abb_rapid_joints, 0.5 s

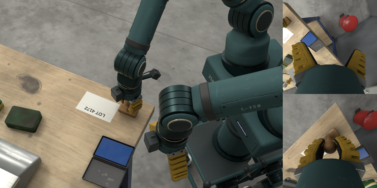R joints -10 37 4 110 -33 44 25, 511 -81 55, 0 0 -100, -26 97 0, 24. L joints -8 18 2 102 -23 65 21, 512 174 220, 0 0 -100, 0 100 0, 87. Torso joints 108. Camera 705 431 912, -23 -51 -83, -93 36 4
T_ROB_R: MoveAbsJ [-10.2,36.8,4.2,109.8,-33.0,43.7,24.9], vmax, fine, tool0;
T_ROB_R: g_MoveTo 23.8;
T_ROB_L: MoveAbsJ [-8.1,18.3,2.0,102.1,-22.6,65.1,20.6], vmax, fine, tool0;
T_ROB_L: g_MoveTo 87.0;
Set_torso [108.0];

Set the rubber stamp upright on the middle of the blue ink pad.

T_ROB_R: MoveAbsJ [-10.7,34.1,5.4,108.7,-31.1,47.6,23.6], vmax, fine, tool0;
T_ROB_R: g_MoveTo 0.0;
